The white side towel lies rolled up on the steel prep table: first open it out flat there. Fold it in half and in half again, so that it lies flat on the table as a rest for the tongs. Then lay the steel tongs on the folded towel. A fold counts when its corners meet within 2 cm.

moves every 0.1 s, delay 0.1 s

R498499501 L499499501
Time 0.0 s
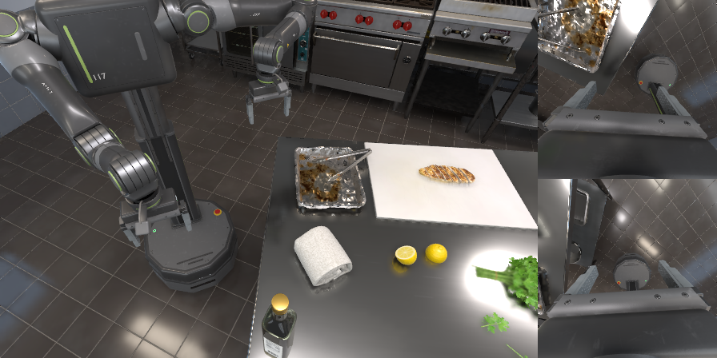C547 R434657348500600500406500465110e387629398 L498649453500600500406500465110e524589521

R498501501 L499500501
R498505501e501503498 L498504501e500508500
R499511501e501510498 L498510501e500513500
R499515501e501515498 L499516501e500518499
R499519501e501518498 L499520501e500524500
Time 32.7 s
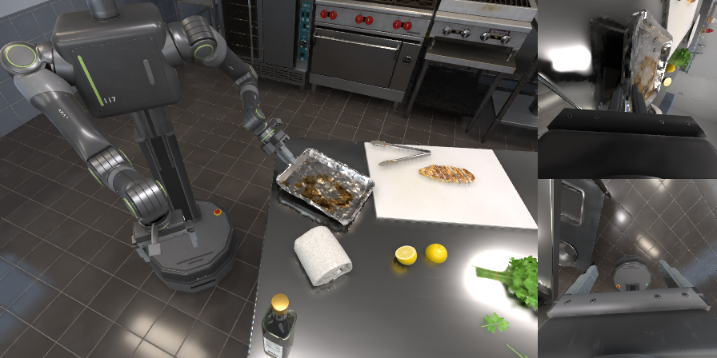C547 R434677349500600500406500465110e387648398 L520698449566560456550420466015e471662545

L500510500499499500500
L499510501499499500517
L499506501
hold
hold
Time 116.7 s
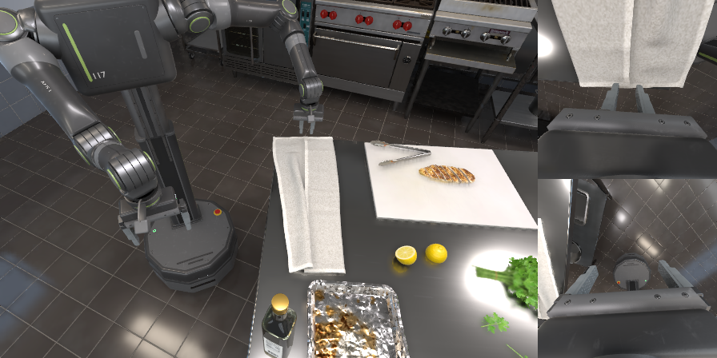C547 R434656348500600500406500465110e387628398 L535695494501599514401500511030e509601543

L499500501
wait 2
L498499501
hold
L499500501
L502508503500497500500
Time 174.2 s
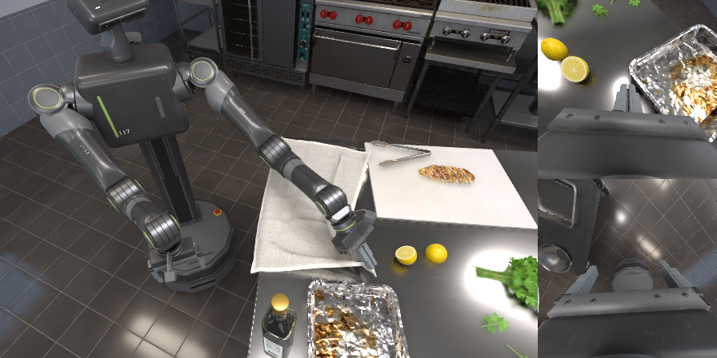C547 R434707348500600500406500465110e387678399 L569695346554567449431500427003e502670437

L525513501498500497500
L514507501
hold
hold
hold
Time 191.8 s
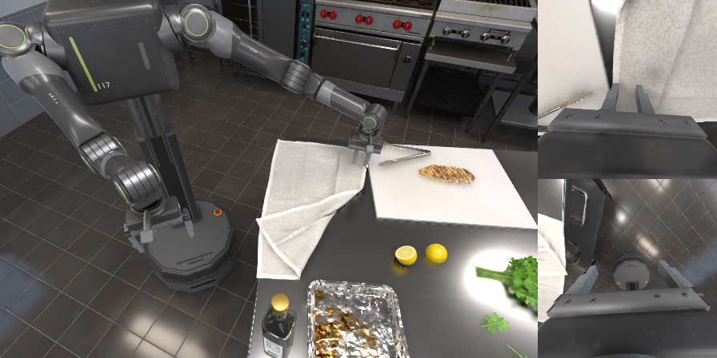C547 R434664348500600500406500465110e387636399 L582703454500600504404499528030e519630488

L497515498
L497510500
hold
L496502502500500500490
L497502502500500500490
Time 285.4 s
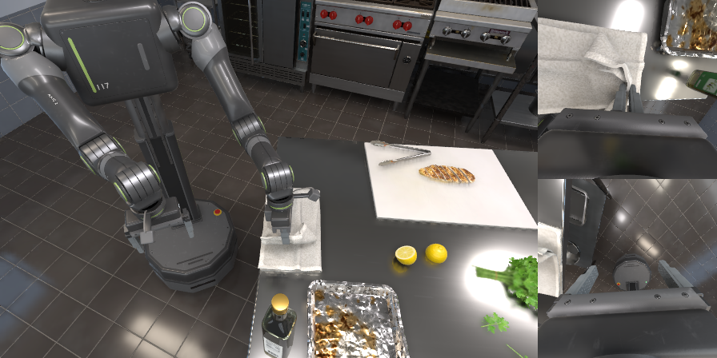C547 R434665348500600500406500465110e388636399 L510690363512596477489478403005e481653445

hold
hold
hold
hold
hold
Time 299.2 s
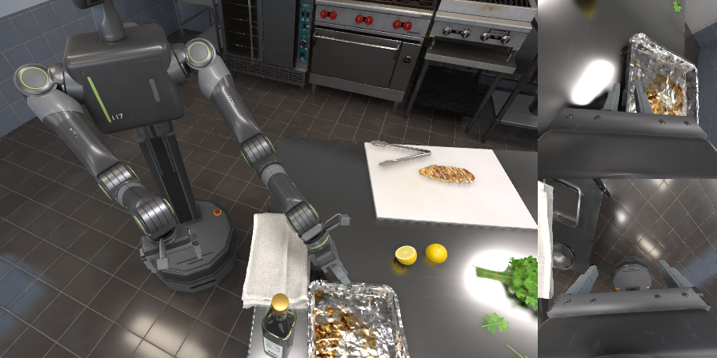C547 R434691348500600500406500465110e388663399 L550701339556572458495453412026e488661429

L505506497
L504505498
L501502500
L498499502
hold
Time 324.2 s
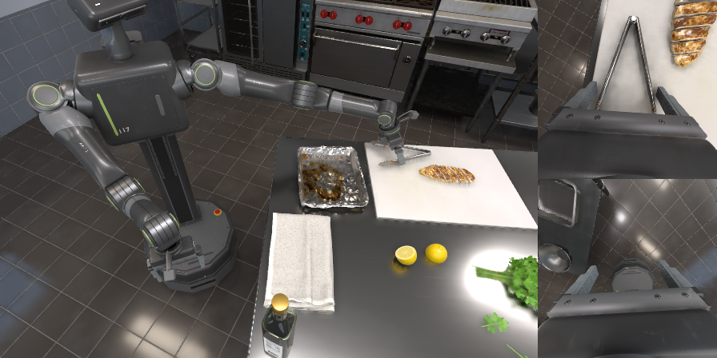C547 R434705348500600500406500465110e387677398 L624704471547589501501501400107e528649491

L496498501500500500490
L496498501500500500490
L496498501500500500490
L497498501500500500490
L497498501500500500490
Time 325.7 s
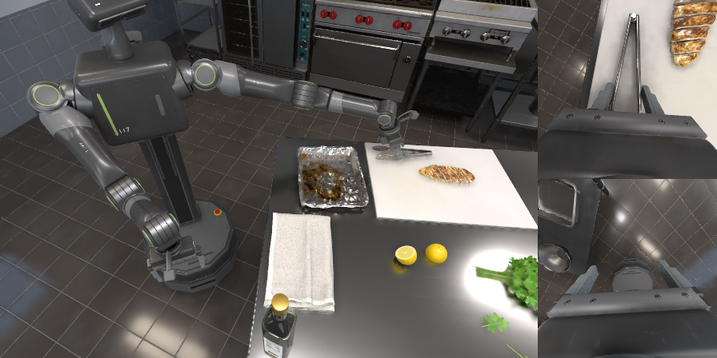C547 R434705348500600500406500465110e387677398 L624704470546589501501500400055e528649491

L497498501500500500490
L496498501500500500490
L496498501500500500490
L496498501499500499490
L496498501499500499490
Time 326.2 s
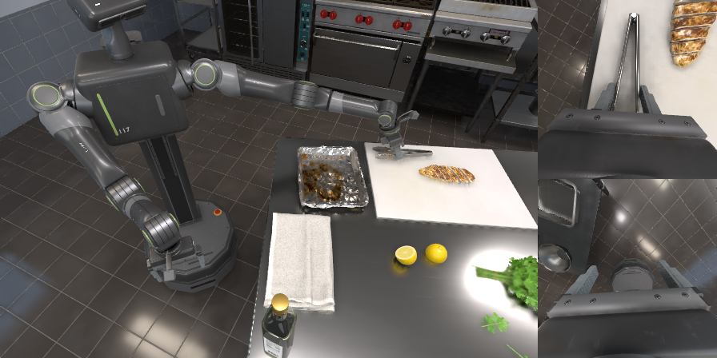C547 R434705348500600500406500465110e387677398 L624704470546589501501501400046e528649490

L497498502500499500490
L497498502500499500490
L496498500500500500490
L496498501500500500490
L496498501500500500490
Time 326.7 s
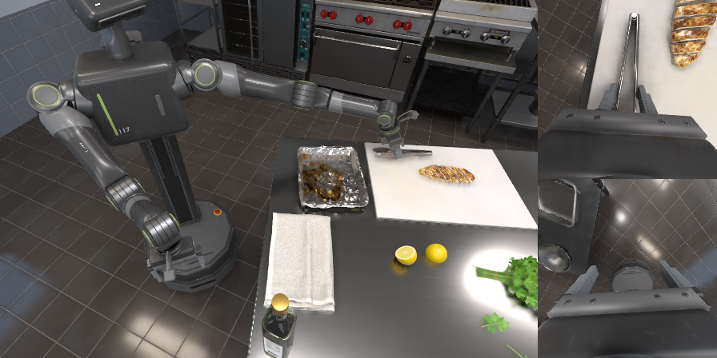C547 R434706348500600500406500465110e387677398 L624704470546589501502500400037e528649490

L496498501500500500490
L497498501500500500490
L497498501500500500490
L496498501500500499490
L496498501500500499491
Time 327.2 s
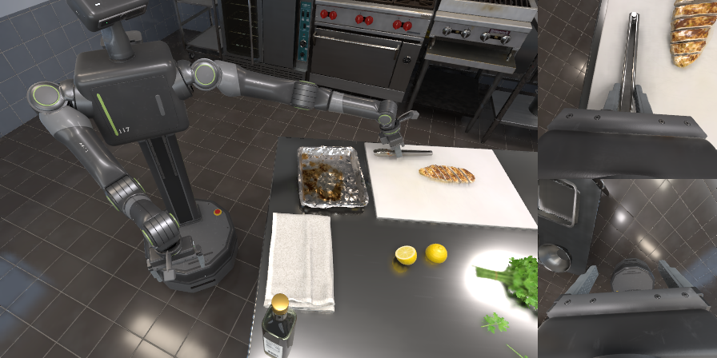C547 R434705348500600500406500465110e387677398 L624704470546589501502500400018e528649489

L496498502500500500492
L496498501500500500491
L497498501500500500493
L497498501499500500493
L496498501499500500493
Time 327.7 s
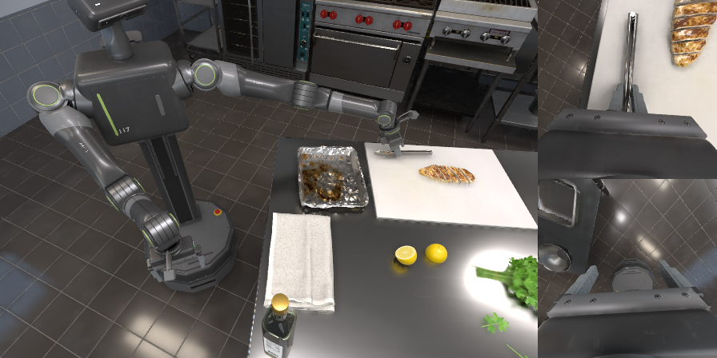C547 R434705348500600500406500465110e387677398 L624704471546589501502501400014e528649490

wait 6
L496497501
hold
L496497501
hold
hold
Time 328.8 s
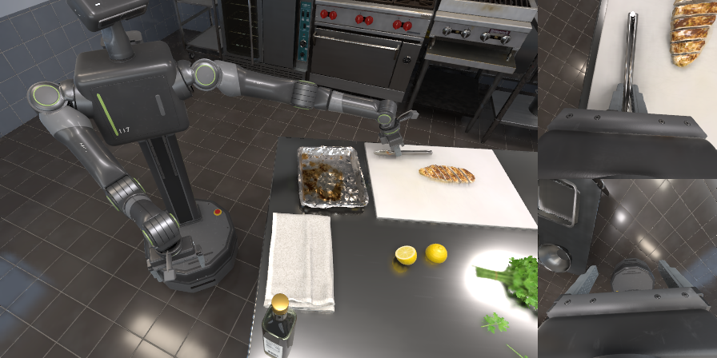C547 R434705348500600500406500465110e387677398 L624704470546589501501500400014e528649491

L492485500500502499500
L487473498500503499500
L485467498500504500500
L485467497500504500500
L486468496500504500500
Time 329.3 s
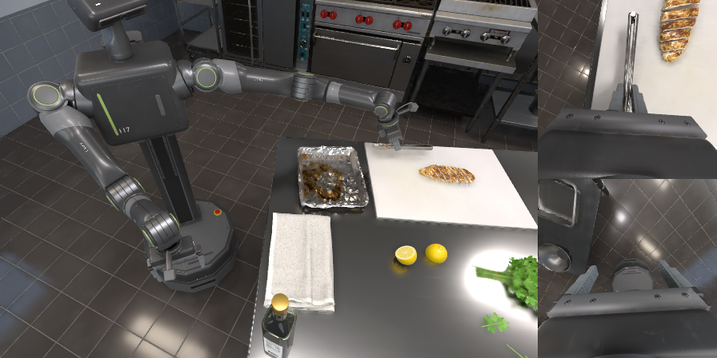C547 R434705349500600500406500465110e387677398 L620694469547588499497500400014e527647501

L487472497500503500500
R499499501 L491482499500502500500
hold
L498498501
hold
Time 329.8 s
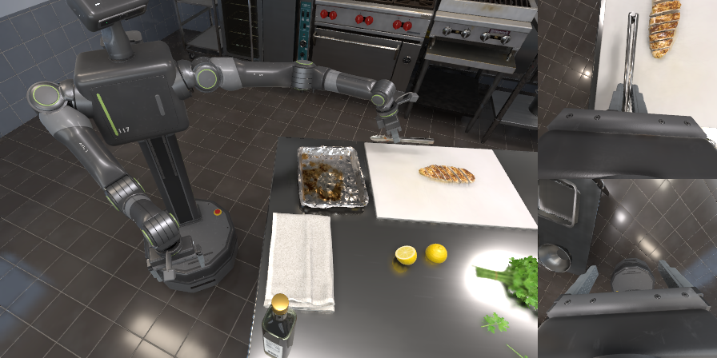C547 R434705349500600500406500465110e387677398 L616685468546589497493501400014e527639508

hold
hold
L498498502
L499498502
hold
hold
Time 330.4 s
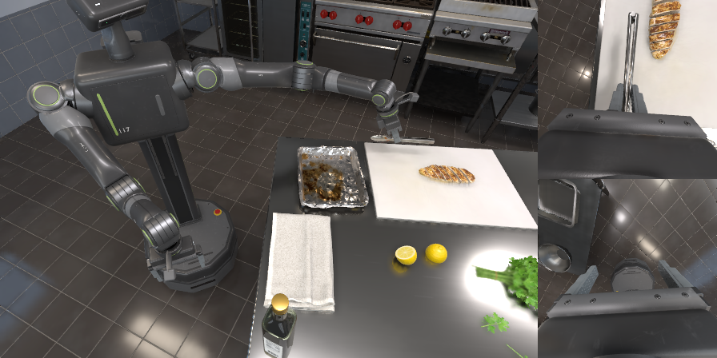C547 R434705349500600500406500465110e387677399 L617685468546589497493501400014e528640507

hold
L482496485500508500500
L466494469499516500500
L460492464499518500500
L459493463500519500500
L460493463500519500500
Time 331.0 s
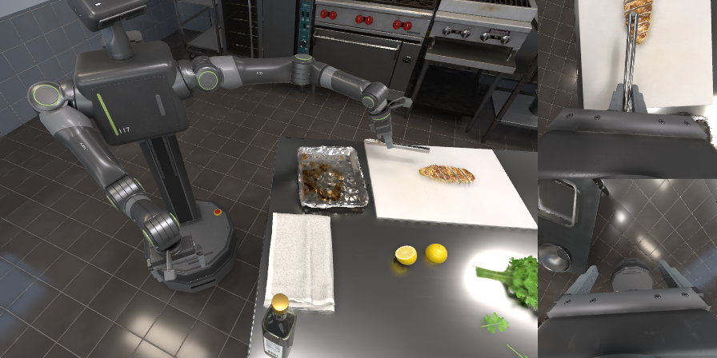C547 R434705349500600500406500465110e387677399 L606684457545589488474500403014e526636513

L460494463499519501500
L460494463499519501500
L460493463500519500500
L460493463500519500500
L460493464499518500500
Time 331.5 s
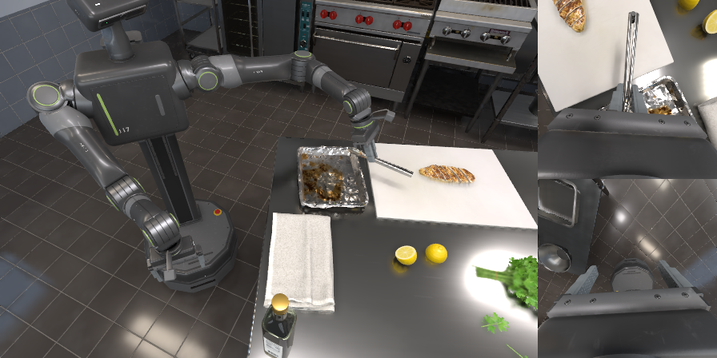C547 R434705349500600500406500465110e387677398 L584681436537589474442500419014e526635514

L460494464499518500500
L461495464500519500500
L463497465500519500500
L465499466499518500500
L468501467499518500500
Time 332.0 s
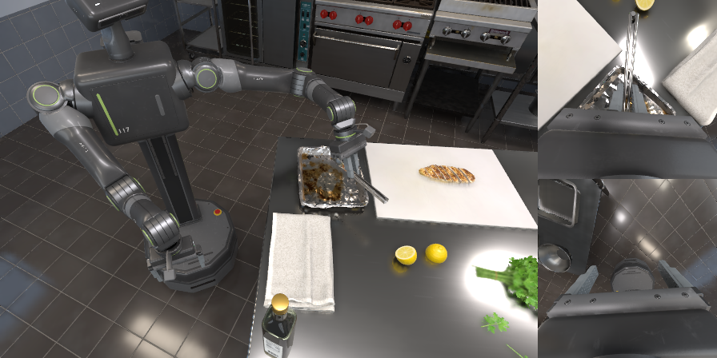C547 R434705349500600500406500465110e387677399 L564679415526589462417500444013e527647504

L469502468500518500500
L470503468500518500500
L470503468499519500500
L470503469499519500500
L470503469500518500500
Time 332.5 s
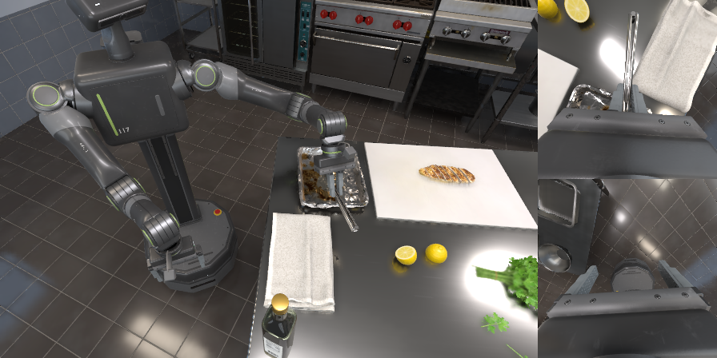C547 R434705348500600500406500465110e387677399 L547681396511589455403500477013e524661486

L470503469500518500500
L469504469500518500500
L469504469500518499500
L470503470499518499500
L470503470499518500500
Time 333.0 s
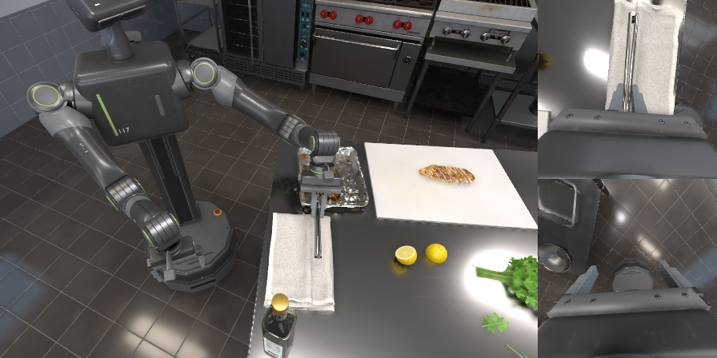C547 R434705348500600500406500465110e387677399 L531684378494589454401500512013e516671465

L471504471500518500500
L474505474500516500500
L477507476500513500500
L480512479500509500500
L483515483499505500500
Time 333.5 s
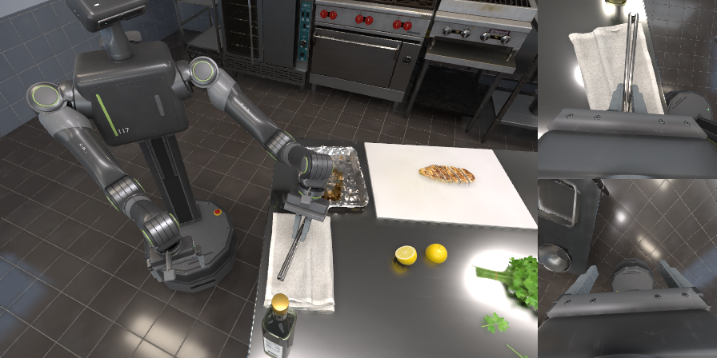C547 R434705348500600500406500465110e387677399 L517688362480589458410500543014e506673447

L490510491499502500500
L496503498
hold
L499498501
L499499501
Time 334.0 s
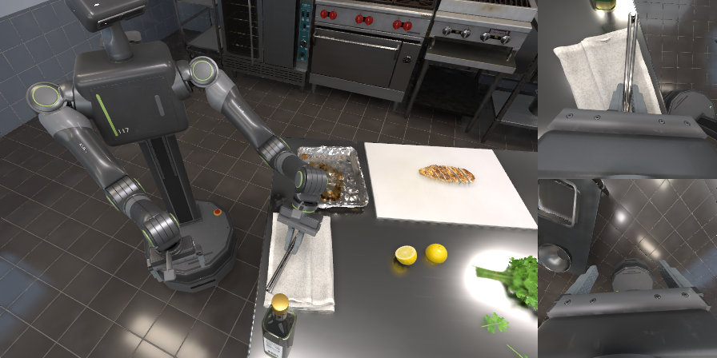C547 R434705349500600500406500465110e388677399 L512693357478588459412500547014e501675443

L499506500500500499500
L500514499
L500517498
L500517499
L499515500
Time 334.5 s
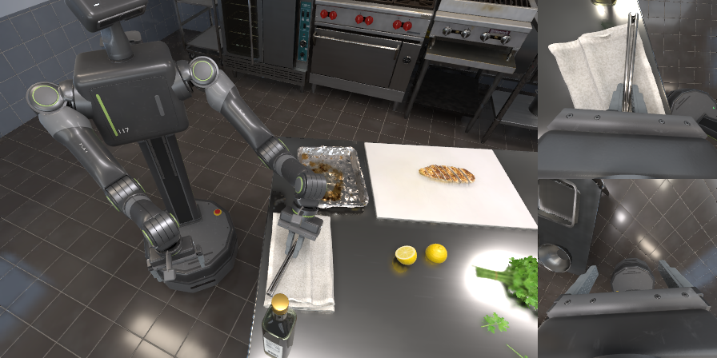C547 R434705349500600500406500465110e387677399 L513698356478589459412500547014e500677443

L499511501
L499505501
hold
L498499501501500500500
hold
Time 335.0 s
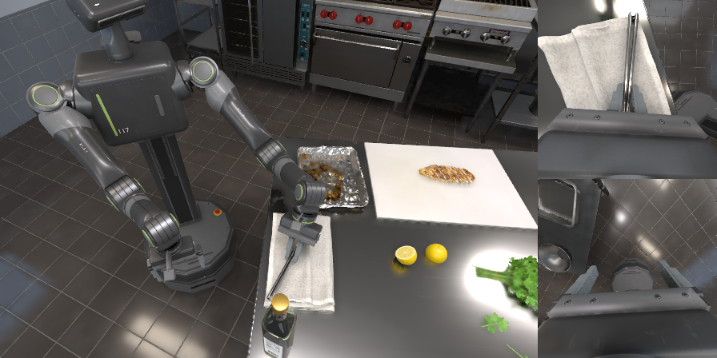C547 R434705349500600500406500465110e388677399 L513703356478588459412500547014e499679443

L499499501
hold
L499500501
L498502501500500499540
L498502501500500499540
L499501501500500500540
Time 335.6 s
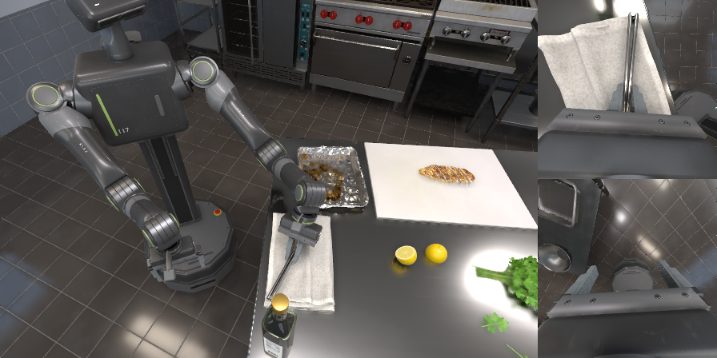C547 R434705349500600500406500465110e388677399 L513704356478589459412500547014e498679443

L499500501501500500540
L498500501501500500540
L498500501500500500540
L499500501500500500540
L499499501500500500540
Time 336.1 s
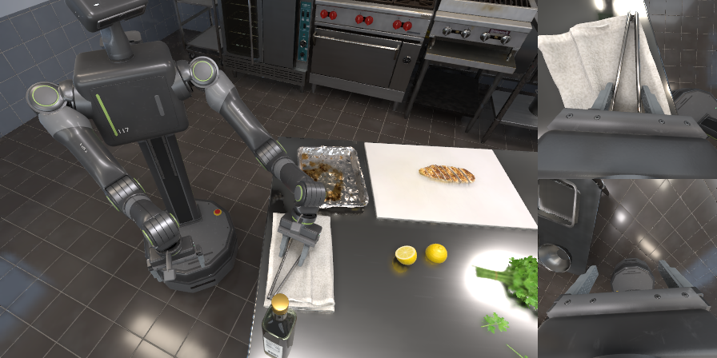C547 R434705348500600500406500465110e388677399 L513704356478589459412500547054e498679443

L499499501500500500540
L499500501500500500540
L499500501500500500540
L498499501500500499532
hold
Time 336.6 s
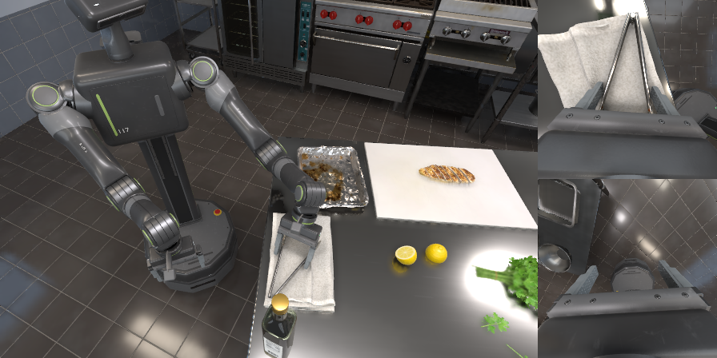C547 R434705349500600500406500465110e388677399 L513704356478589460412500547093e498679443

hold
hold
hold
hold
hold
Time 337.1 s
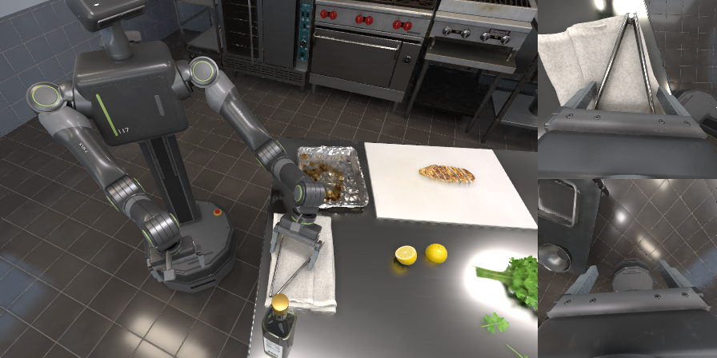C547 R434705349500600500406500465110e388677399 L513704356479589460412501547110e498679443

hold
L499499500
L500500500
L500500500
hold
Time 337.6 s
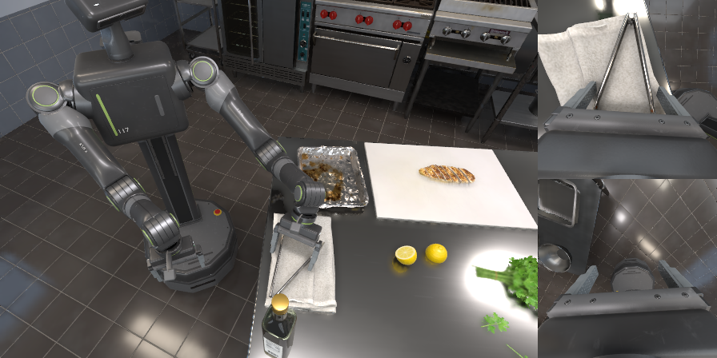C547 R434705349500600500406500465110e388677399 L513704356479589460412501547110e498679443

hold
hold
L502485507
L505471513500500501500
L506464515
L505462515
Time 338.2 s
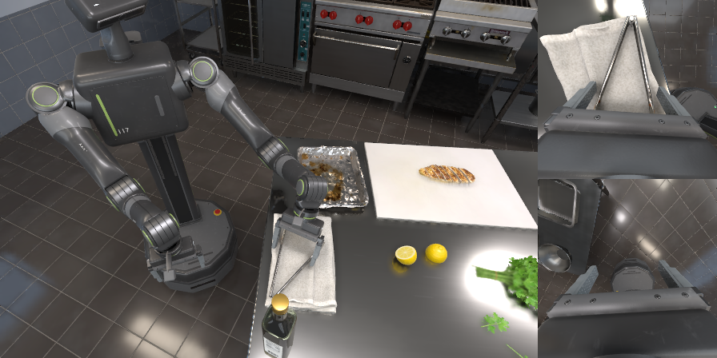C547 R434706348500600500406500465110e388677399 L515699359478589460412500547110e501677445

L504458515
L503457514
L501472508
L499490503
hold
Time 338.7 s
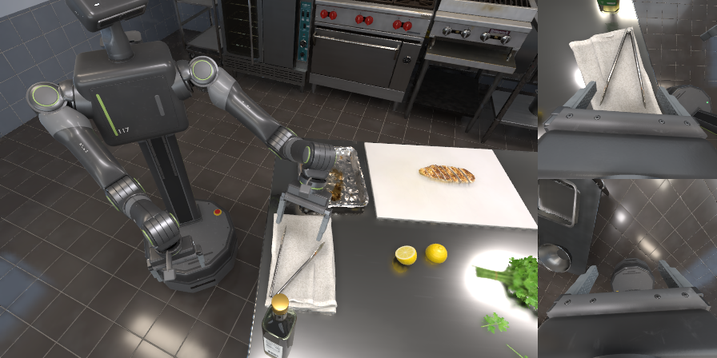C547 R434705349500600500406500465110e387677399 L517679365478589459412500547110e509668447

hold
L495487510
L491475520499500500500
L489471524
L489471523
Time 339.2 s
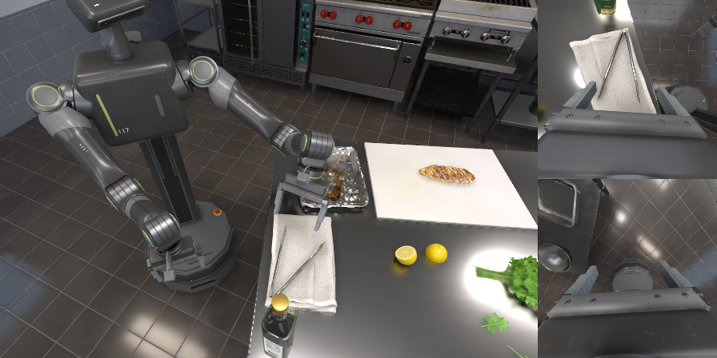C547 R434705348500600500406500465110e387677399 L515672371478588459412500547110e511667450

L489471522
L490473520500501500500
L494484513
L497494505
hold
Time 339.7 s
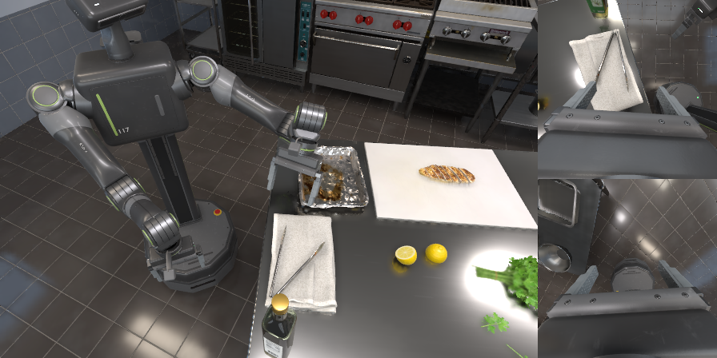C547 R434705349500600500406500465110e387677399 L511660380478588459412501548110e517661456

hold
hold
hold
hold
hold
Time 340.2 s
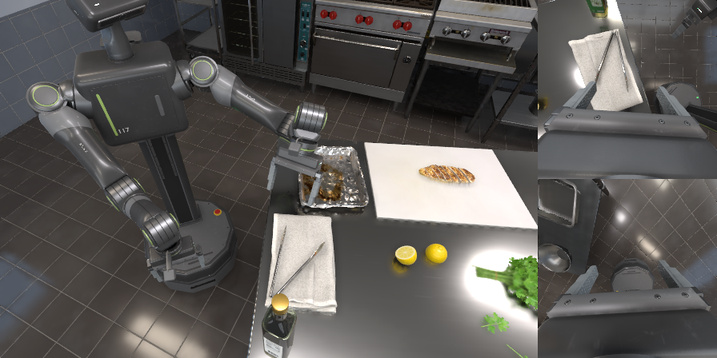C547 R434705348500600500406500465110e387677399 L511660380478588459412500548110e517661456

hold
hold
hold
hold
hold
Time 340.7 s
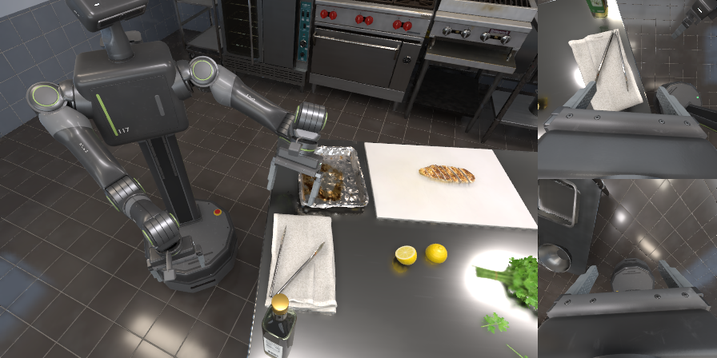C547 R434705349500600500406500465110e387677399 L511660380478588459412500548110e517661456

done
